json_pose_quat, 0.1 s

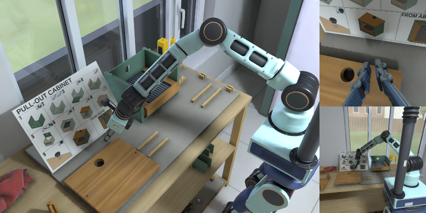R 595 418 108, 41 22 -88, 44 -90 -2, 12. Base. Camera -153 956 1119, 47 -56 -68, -76 -64 0
{"arm": {"position": [0.595, 0.418, 0.108], "rotation": [0.063, -0.946, -0.216, -0.233], "gripper": 0.012}, "base": [0.000, 0.000, 0.000]}

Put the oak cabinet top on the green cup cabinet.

{"arm": {"position": [0.619, 0.457, 0.097], "rotation": [0.071, -0.937, -0.240, -0.245]}}
